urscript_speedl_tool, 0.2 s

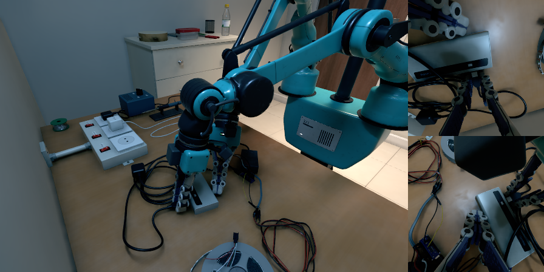R 42 408 406, -12 83 -55, -98 0 21, 0. L -52 405 356, -20 98 -10, 40 -1 -92, 15. Camera 429, 1 53 85, 100 -1 0

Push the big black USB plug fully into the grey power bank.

speedl(in_tool([0.000, 0.000, 0.000, 0.00, 0.00, 0.00]), a=5) # right
rq_move(255) # right
speedl(in_tool([0.021, -0.011, -0.006, 0.02, -0.10, 0.04]), a=5) # left
rq_move(241) # left
